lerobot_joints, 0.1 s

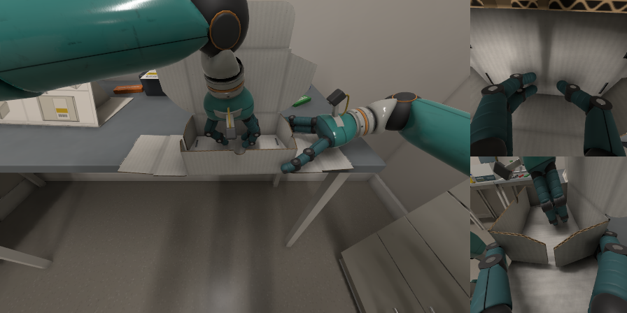R joints 34 28 -14 70 104 -80 2, 462 -102 788, -4 95 -31, 100 2 -5, 126, tips 0 -76 145, 12 80 144, -12 82 143. L joints 64 25 -59 93 43 -86 -17, 484 3 780, 27 -7 -96, -1 100 -8, 31, tips 0 21 143, 12 -27 145, -12 -26 146. Torso joints 467. Base. Head 0 45. Camera 187 -1 1019, 71 0 -70, 0 -100 0
{"right_j1.pos": 33.8, "right_j2.pos": 28.4, "right_j3.pos": -13.6, "right_j4.pos": 70.3, "right_j5.pos": 103.8, "right_j6.pos": -79.8, "right_j7.pos": 2.2, "right_grip.pos": 100, "right_thumb_x.pos": 0.0, "right_thumb_y.pos": -75.8, "right_thumb_z.pos": 145.2, "right_index_x.pos": 11.5, "right_index_y.pos": 79.9, "right_index_z.pos": 144.2, "right_middle_x.pos": -11.5, "right_middle_y.pos": 82.1, "right_middle_z.pos": 143.0, "left_j1.pos": 64.0, "left_j2.pos": 25.1, "left_j3.pos": -59.2, "left_j4.pos": 92.8, "left_j5.pos": 42.8, "left_j6.pos": -86.3, "left_j7.pos": -17.2, "left_grip.pos": 24, "left_thumb_x.pos": 0.0, "left_thumb_y.pos": 21.3, "left_thumb_z.pos": 143.0, "left_index_x.pos": 11.5, "left_index_y.pos": -27.0, "left_index_z.pos": 145.2, "left_middle_x.pos": -11.5, "left_middle_y.pos": -25.8, "left_middle_z.pos": 146.3, "t1.pos": 467.1, "forward.pos": 0.0, "left.pos": 0.0, "turn_left.pos": 0.0, "pan.pos": 0.0, "tilt.pos": 44.9}

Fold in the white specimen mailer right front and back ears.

{"right_j1.pos": 33.9, "right_j2.pos": 28.2, "right_j3.pos": -13.9, "right_j4.pos": 70.8, "right_j5.pos": 103.4, "right_j6.pos": -79.3, "right_j7.pos": 2.6, "right_grip.pos": 98, "right_thumb_x.pos": 0.0, "right_thumb_y.pos": -67.2, "right_thumb_z.pos": 148.9, "right_index_x.pos": 11.5, "right_index_y.pos": 72.9, "right_index_z.pos": 147.2, "right_middle_x.pos": -11.5, "right_middle_y.pos": 82.0, "right_middle_z.pos": 143.1, "left_j1.pos": 63.5, "left_j2.pos": 25.0, "left_j3.pos": -60.1, "left_j4.pos": 91.8, "left_j5.pos": 42.2, "left_j6.pos": -85.8, "left_j7.pos": -17.4, "left_grip.pos": 28, "left_thumb_x.pos": 0.0, "left_thumb_y.pos": 26.1, "left_thumb_z.pos": 145.7, "left_index_x.pos": 11.5, "left_index_y.pos": -25.7, "left_index_z.pos": 146.3, "left_middle_x.pos": -11.5, "left_middle_y.pos": -25.3, "left_middle_z.pos": 146.6, "t1.pos": 465.8, "forward.pos": 0.1, "left.pos": -0.1, "turn_left.pos": 0.0, "pan.pos": -0.1, "tilt.pos": 44.8}
